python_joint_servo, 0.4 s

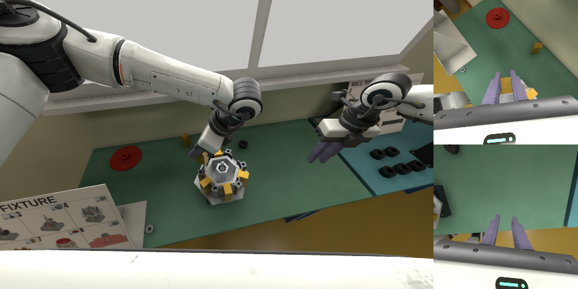R joints 97 68 -105 109 -90 82 -140, 423 -345 177, 0 0 -100, 0 -100 0, 31. L joints 104 3 -109 96 -87 100 -19, 420 76 219, 16 48 -86, 95 -31 0, 24. Torso joints 403. Base. Head 1 52. Camera 146 1 605, 62 1 -79, 2 -100 0
right.servo_j([1.699, 1.186, -1.828, 1.895, -1.570, 1.427, -2.440])
right.gripper.move(0.031)
left.servo_j([1.807, 0.050, -1.894, 1.671, -1.526, 1.747, -0.325])
left.gripper.move(0.024)
torso.move(0.403)
base.move(0.000, 0.000, 0.000)
head.move(0.016, 0.907)

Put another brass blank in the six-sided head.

right.servo_j([1.699, 1.187, -1.828, 1.897, -1.571, 1.427, -2.439])
left.servo_j([1.801, 0.059, -1.894, 1.668, -1.529, 1.738, -0.318])
left.gripper.move(0.000)
